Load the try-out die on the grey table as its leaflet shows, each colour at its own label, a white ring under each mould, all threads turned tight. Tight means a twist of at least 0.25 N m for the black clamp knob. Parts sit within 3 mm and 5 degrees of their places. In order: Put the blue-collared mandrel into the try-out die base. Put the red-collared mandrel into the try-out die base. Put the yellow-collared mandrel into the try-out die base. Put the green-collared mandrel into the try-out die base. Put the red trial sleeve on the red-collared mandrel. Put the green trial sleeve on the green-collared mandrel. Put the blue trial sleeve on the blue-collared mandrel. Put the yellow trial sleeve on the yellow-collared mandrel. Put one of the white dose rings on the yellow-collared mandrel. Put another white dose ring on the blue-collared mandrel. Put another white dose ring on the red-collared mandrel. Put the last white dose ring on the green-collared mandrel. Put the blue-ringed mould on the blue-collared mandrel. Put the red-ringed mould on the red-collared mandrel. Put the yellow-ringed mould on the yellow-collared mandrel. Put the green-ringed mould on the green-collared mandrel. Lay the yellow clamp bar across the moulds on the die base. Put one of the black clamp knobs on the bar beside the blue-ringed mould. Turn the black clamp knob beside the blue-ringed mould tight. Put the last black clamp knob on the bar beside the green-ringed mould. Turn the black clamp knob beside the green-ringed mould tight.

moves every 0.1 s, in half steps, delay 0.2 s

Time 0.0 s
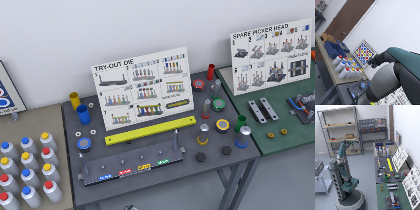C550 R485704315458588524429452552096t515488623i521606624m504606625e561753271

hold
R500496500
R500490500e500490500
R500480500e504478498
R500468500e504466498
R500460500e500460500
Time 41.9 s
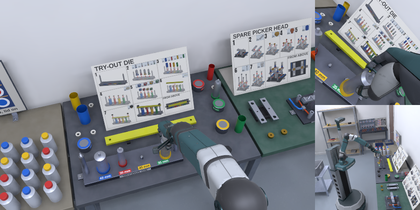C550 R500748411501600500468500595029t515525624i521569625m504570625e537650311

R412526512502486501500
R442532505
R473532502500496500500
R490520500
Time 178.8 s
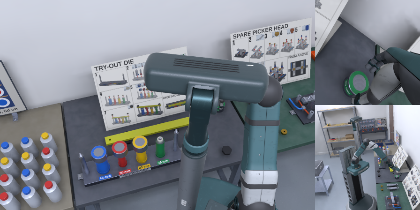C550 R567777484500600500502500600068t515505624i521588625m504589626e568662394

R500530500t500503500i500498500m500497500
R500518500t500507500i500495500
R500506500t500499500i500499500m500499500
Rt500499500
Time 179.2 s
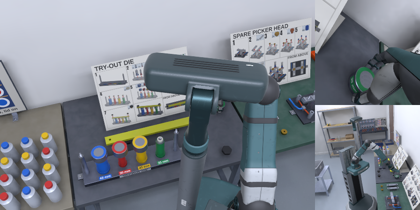C550 R566784484500600499502501600063t515508624i521586625m504586625e568665398

Rt500504500i500495500m500494500
Rt500509500i500495500m500490500
Rt500504500i500495500m500495500
Rt500499500i500499500m501500500
Rt500506499i500495499m500498499
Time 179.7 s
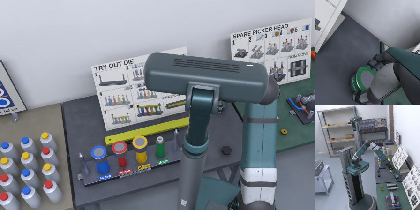C550 R566785484500600500502500600056t515511625i521582625m504583625e568665398

Rt501514498i500491499m500495499
R501498498t501519498i499488499m500494499
R500484500m500494499
R496466499t501519497i499486498m500492498
R481442492503496500500
R461426485501492498500
R439432474500488500500
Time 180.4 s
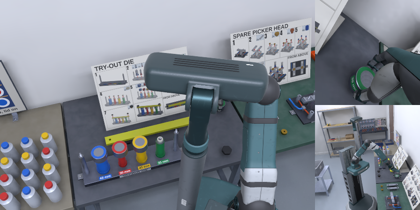C550 R566782484500600499502501600051t515514625i521580625m504580625e568664396

R423450465500484500500
R415458459500482500500
R412460453500480500500
R413462449499480502500
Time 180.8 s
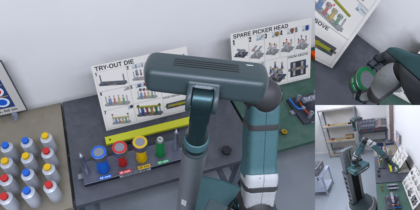C550 R554769479500600500492500600051t515514625i521580625m503580625e564656386

R415462446499480502500
R418462443499480502500
R419460438499480502500
R421460435499480502500
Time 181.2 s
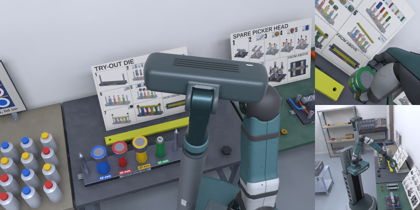C550 R536761468501600500478500597051t515514625i521580625m503580625e560651375

R424460432499480502500
R429460429499480502500
R431458425500478500500
R434458422500478500500
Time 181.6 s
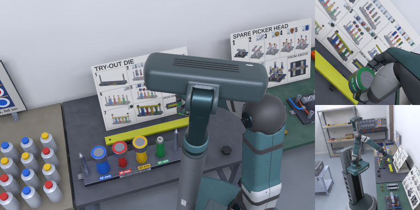C550 R522754455501600500465500594051t515514625i521580625m503580625e559647363

R438458420499478502500
R442458416499478502500
R447462415499478502500
R458490424497482500500
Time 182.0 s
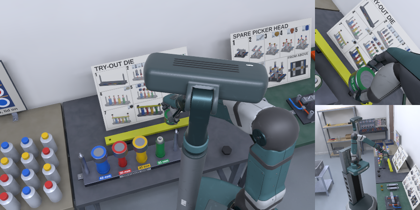C550 R507745437501600501448500586051t515514625i521580625m503580625e563645350

R467518438497484500500
R477532461
R488530486
R495518496
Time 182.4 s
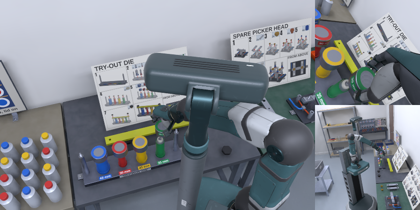C550 R499743421501600500437500577051t515514625i521580625m503579625e567644343

hold
hold
hold
R498506499
